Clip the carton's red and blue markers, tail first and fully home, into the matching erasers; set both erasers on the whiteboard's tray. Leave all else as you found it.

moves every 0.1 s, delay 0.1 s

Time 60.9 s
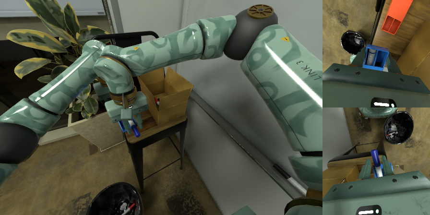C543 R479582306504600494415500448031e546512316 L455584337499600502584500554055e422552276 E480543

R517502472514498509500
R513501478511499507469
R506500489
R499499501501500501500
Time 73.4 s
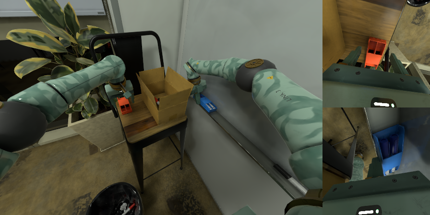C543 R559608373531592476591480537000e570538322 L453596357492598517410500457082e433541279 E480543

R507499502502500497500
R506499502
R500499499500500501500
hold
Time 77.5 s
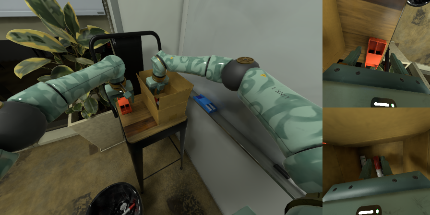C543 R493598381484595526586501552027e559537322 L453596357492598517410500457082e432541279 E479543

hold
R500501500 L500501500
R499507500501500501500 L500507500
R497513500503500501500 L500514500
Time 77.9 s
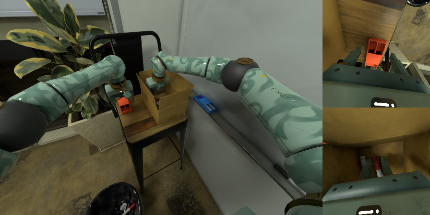C543 R493598381483595526585501552027e559538323 L453597357492598517410500457082e433541279 E479543

R498514500502500501500 L500518501
R499512500 L500519501
R500510500 L500518501
R500509499 L499516500
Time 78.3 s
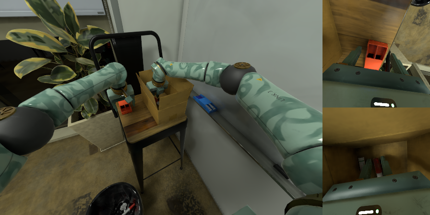C543 R492604381482594528585501552027e559541323 L453603357492598517410500457082e434545279 E480543

R500505499 L499510500
hold
hold
R500499499500500500484 L500498499500501500481
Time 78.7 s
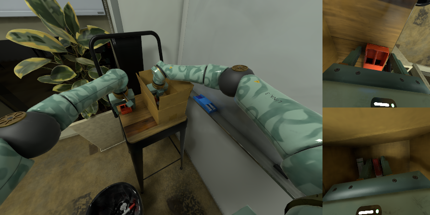C543 R492606381482594528585501552027e558543323 L453608358492598517410500457082e435548279 E480543

R500500500 L500499500
L500499500500500500500
hold
R500500499501500500492
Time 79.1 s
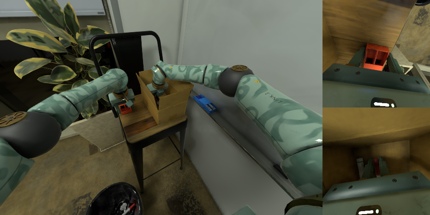C543 R492606381482594528585501552017e558543323 L453608358492598517409500457063e435548279 E479543

L500500499500500500481
R500500499500500500500
hold
hold
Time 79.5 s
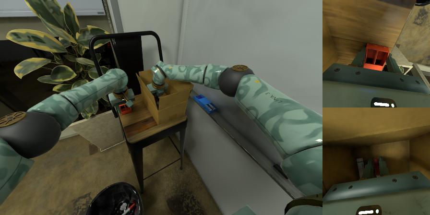C543 R492606381482594528585500552017e558543323 L453608358492598517410500457055e435548279 E479543

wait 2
R500490500 L501486496
R500477500 L501472493500501500500
R500464499 L498467490500506500500
R501457498 L495472487500513500500
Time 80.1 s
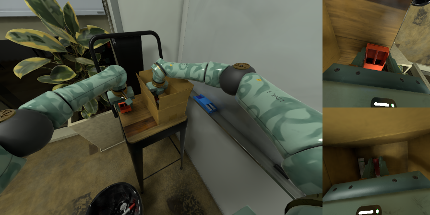C543 R492600381482594528585500552017e559538322 L453601356492598517409500459055e429543278 E480543

R501452499 L492479485500527500500
R500449500 L489483484500541500500e464496488
R500447500 L488487482500548500500e465500486
R500448498 L487488482500549500500
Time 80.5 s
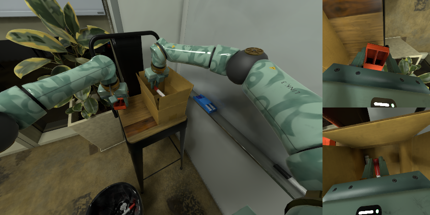C543 R492580381482594528585501552017e559527321 L449592350501598519400500504055e414541273 E479543

R501452494500499500500 L487489482500549500500
R501459489500495499500 L487488482500548500500
R501471478499480499500 L491489483500548500500
R502483467498464498500 L496491485500549500500
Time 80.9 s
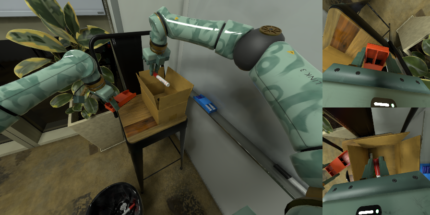C543 R492560378481594527582500558017e561517319 L444588342514598514428500570055e406544269 E479543

R503493459498456498500 L503493490500548501500
R503497454498454498500 L509494493500548501500
R503499452499453497500 L514496495500549501500
R503500452499453497500 L516496496500549500500
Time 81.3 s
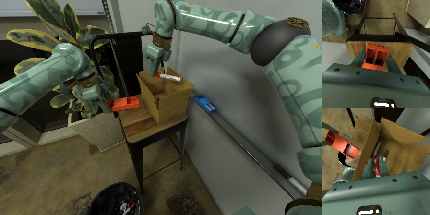C543 R493557360472596510531499595017e570516318 L445585338519598501493500600055e411545272 E479543

R503501452499454497500 L516496496500548500500
R502501452499454497500 L516496496501548500500
R502501452500453497500 L517496496501548500500
R502502451501453497500 L516497497500545500500
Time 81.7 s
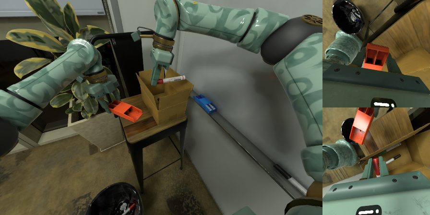C543 R494557340476597491464499593017e573515317 L452583337516598488561500579055e422544276 E479543

R503503452502454498500 L510498498500528500500
R503503452502454498500 L503499499500510500500
R502504452502453498500
R502505452502453498500
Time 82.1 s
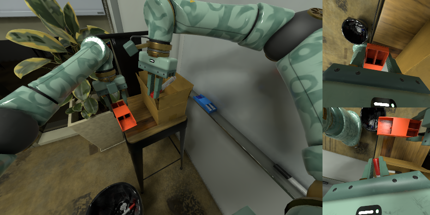C543 R495559320489598483413499549017e571512316 L456583336511598483585500553055e427544278 E479543

R503505452502454499500
R503504455502457499500
R502503472501473499500
R500501490500490500500
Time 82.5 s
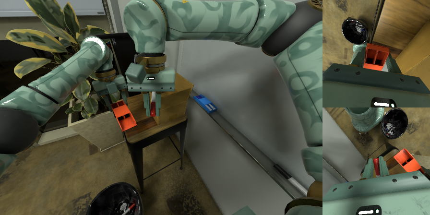C543 R496561301502599483401500487017e566509316 L456583336511598483584500554055e427544278 E479543

hold
hold
hold
hold
L501499499
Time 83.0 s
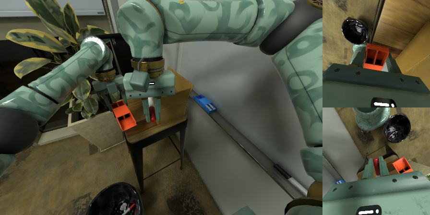C543 R496561301503598483401500483017e566509316 L456583336511598483584500554055e427544278 E479543

R500500499
L500499498
hold
hold
hold
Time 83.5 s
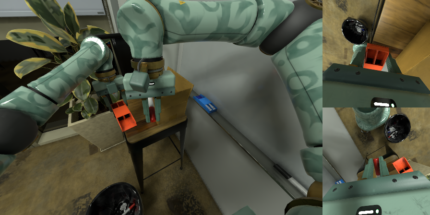C543 R496561301503598483401500483017e566509316 L456583336511598483584500554055e426544278 E480543

R492507486495492498500
R484514473491483496500
R480517468489479496500
R481516470488480496500
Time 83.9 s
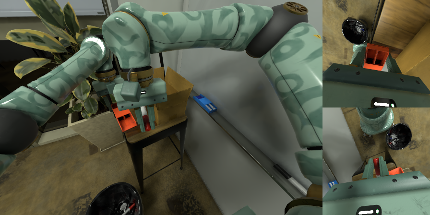C543 R490566292512596474407501464017e555512317 L456583336511598483584500554055e427544278 E480543

R485517476490484497500
R488519484493488498500
R492520493496493499500
R495520501
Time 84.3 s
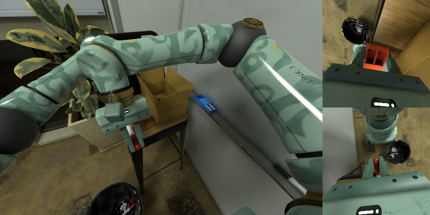C543 R485574285521592466415500447017e544518317 L456583336511598483584500554055e426544278 E479543

R495514507501500501500
R494509510502500501500
R492505512503500502500
R492504513503499502500
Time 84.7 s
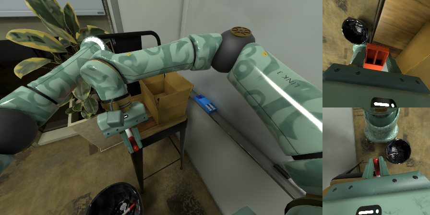C543 R482579289520593468416499446017e542520318 L456583336511598483584500554055e426544278 E479543

R493502514503499501500
R493501514502499501500
R492500514
R492500514
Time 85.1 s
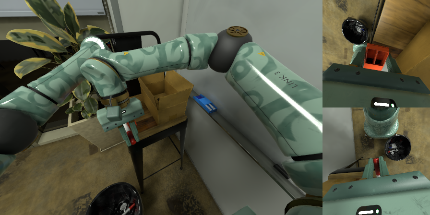C543 R479580294519594470416500445017e540520317 L456583336511598483584500554055e426544278 E480543

R491500515501500500500
R492499514
R495499508
hold
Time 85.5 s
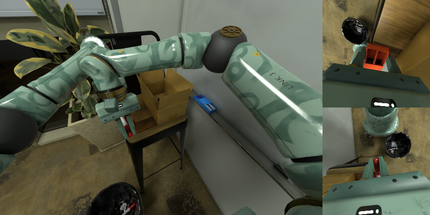C543 R476580300519594470416500445017e537520316 L456583336511598483584500554055e426544278 E479543

R500499500501500501500
hold
hold
R500499499501500500514
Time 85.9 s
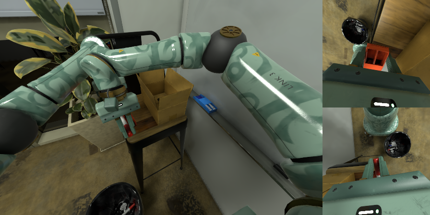C543 R475580301519594471416500445017e537520316 L456583336511598483584500554055e426544278 E479543

hold
hold
hold
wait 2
R501500498502500502500
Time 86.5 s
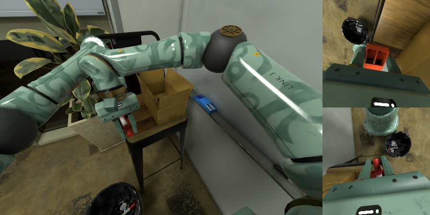C543 R475580301519594471416500445031e536519316 L456583336511598483584500554055e426544278 E479543

R504503494511501507500
R507505490522501514500
R509504487527501518500
R509502487525501517469
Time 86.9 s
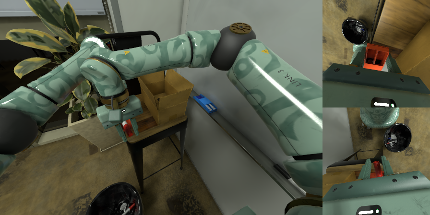C543 R477582299509599487416501446031e543518317 L456583336511598483584500554055e426544278 E480543

R505501491515501511500
hold
R498499504
R495499509
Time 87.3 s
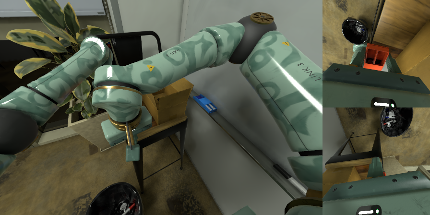C543 R479582295492599512415499447000e548515317 L456583336511598483584500554055e426544278 E480543

R493498511
R492498512
R492498511
R492499510
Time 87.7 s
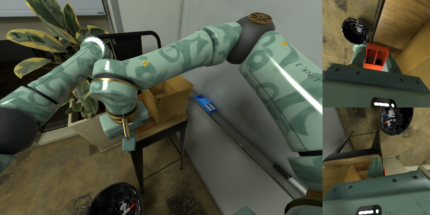C543 R476582301492599511415499447000e547515317 L456583336511598484584500554055e426544278 E480543

R491499509501500500500
R491499509
R492499509
R494499510
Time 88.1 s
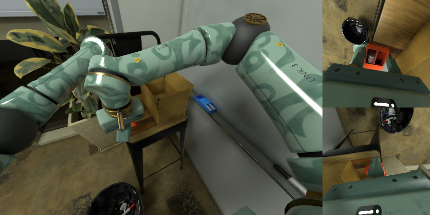C543 R472581304493599512415500447000e545515317 L456583336511598484584500554055e426544278 E479543

R494499510
R495500509
R497500505
hold
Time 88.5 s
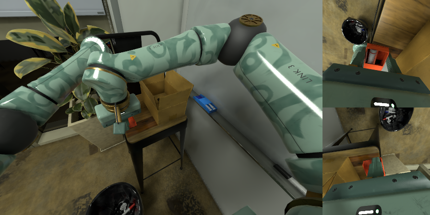C543 R470582308493599511415500447000e544515317 L455583336510598484584500554055e426544278 E479543

hold
R507488497500503500500
R517476494499507500500
R529469496496515499500
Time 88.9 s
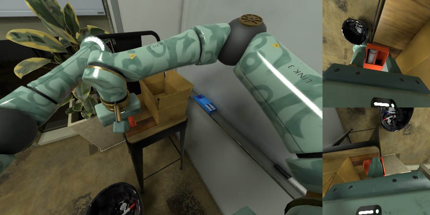C543 R472578308493599511414500449000e547513316 L456583336511598483584500554055e426544278 E480543

R536466503493522498500
R537468508492526497500
R533472510493529497500
R525479511495536499500
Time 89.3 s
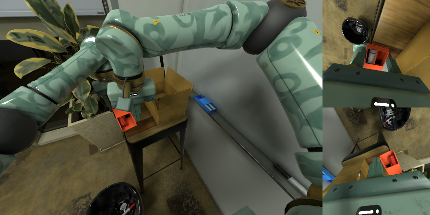C543 R484567309497600504403498475000e557508315 L456583336511598483584500554055e426544278 E479543

R517486513498543501500
R511493515499547502500
R507496516500548502500
R506498516500548501500
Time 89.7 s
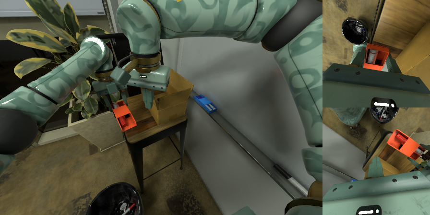C543 R492560315497600500406497535000e566508315 L456583336511598483584500554055e426544278 E479543

R506498515501548501500
R506498515502547502500
R507497516502547502500
R507498516502547501500
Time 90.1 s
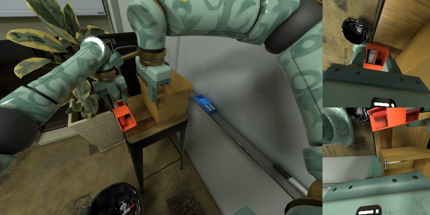C543 R495559323496600505460494591000e570509315 L456583336511598483584500554055e426544278 E480543

R506498515502548500500
R506498515502548500500
R506499516502547500500
R506499516503547500500
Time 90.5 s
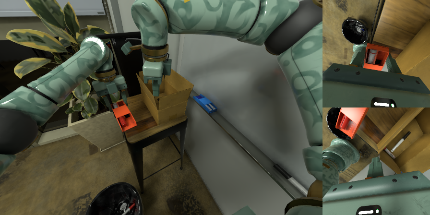C543 R498559330501600508530492595000e569509315 L456583336511598483584500554055e426544278 E480543

R506499515503548499500
R506499515502547499500
R506499516502547499500
R507499516502547498500
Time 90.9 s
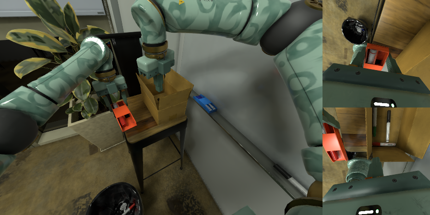C543 R500559336507599509579489560000e567510316 L456583336511598483584500554055e426544278 E479543

R506499515501548498500
R506500515501548498500
R506501515501547498500
R507500516500547498500
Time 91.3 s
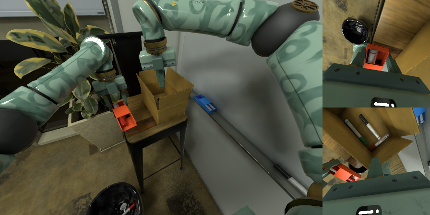C543 R503559343514599502599486493000e563511316 L456583336511598483584500554055e426544278 E479543

R506500515500547498500
R506504514499547498500
R505509513498544497500
R504518510495532495500
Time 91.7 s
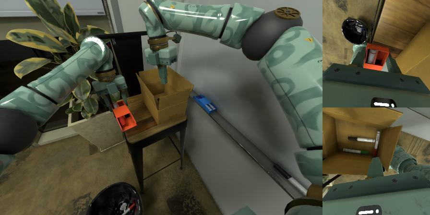C543 R506560351514598489564482425000e558515318 L456583336511598483584500554055e426544278 E480543

R503529505491518493500
R502540501488508493500
R502547498486502493500
R504547493489499494500
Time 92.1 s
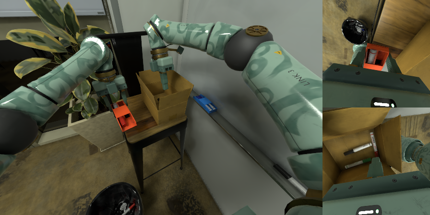C543 R507575353520593470540465416000e548525320 L456583336511598483584500554055e426544278 E480543

R505545489493499496500
R507542485
R508537484499500500500
R505522489
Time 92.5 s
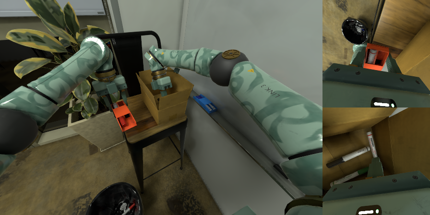C543 R510594348525589462539455420000e551536322 L456583336511598483584500554055e426544278 E480543

hold
hold
hold
R502506497503499501500
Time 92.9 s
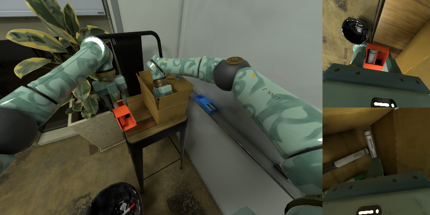C543 R510598346524589461539455420000e552537322 L456583336511598483584500554055e426544278 E480543

R504513494505499502500
R504513494504499502500
R502509495
hold
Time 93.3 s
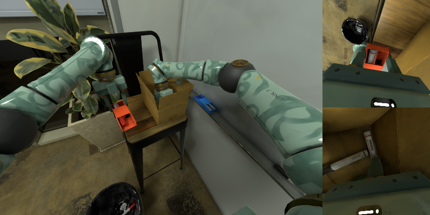C543 R511602344523591466541459418000e557539323 L456583336511598483584500554055e426544278 E479543

hold
R501501499
hold
R500501500
R498502504
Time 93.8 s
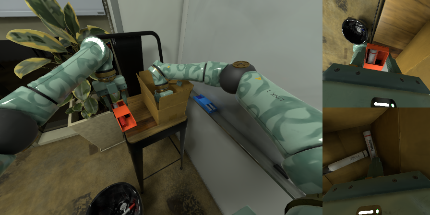C543 R512603344523591466541460418000e558540323 L456583336511598483584500554055e426544278 E480543

R496503508
R495504511
R495504511
R497502507500500500500
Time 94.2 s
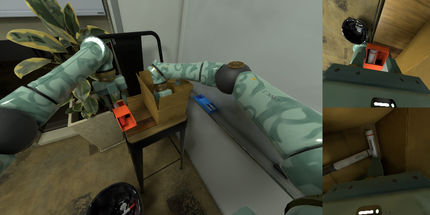C543 R510603348523591466541459418000e552540322 L456583336511598484584500554055e426544278 E479543

R499498502
R498488503
R494479504500501502521
R486482496500504512500
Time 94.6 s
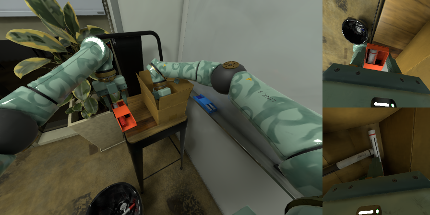C543 R508600350523591466541459418000e550538322 L456583336511598483584500554055e426544278 E479543

R481490487500507521500
R488495489500506516500e530515502
hold
R498500499
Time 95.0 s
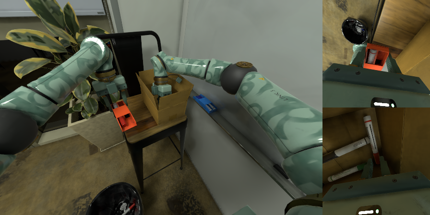C543 R503596347501594465543468415021e560541323 L456583336511598483584500554055e426544278 E479543

R499499499500500501500
hold
hold
hold
